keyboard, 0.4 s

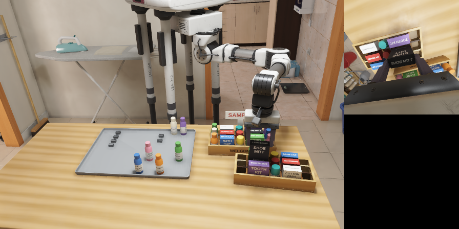R 267 607 845, 1 100 0, -97 1 24, 66. Base. Camera 759, -4 49 87, 100 7 0

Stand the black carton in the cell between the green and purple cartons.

> f40 x9
